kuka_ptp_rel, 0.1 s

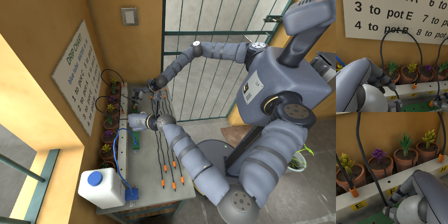R joints 78 25 -104 77 28 -37 128, 705 -43 67, 28 59 -76, 91 -41 1, 0, tips 16 39 125, 16 54 126, 7 45 62, -10 43 56, -22 42 51. L joints 77 56 -86 108 41 -37 111, 625 147 197, 27 -71 -65, -93 -36 0, 9, tips 15 -30 125, 15 -65 126, 6 -44 75, -10 -40 66, -21 -39 60. Torso joints 660. Base. Camera 445 585 751, 5 -66 -75, -99 -14 6

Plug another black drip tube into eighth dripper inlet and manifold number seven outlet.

L: GRIP(9.7)
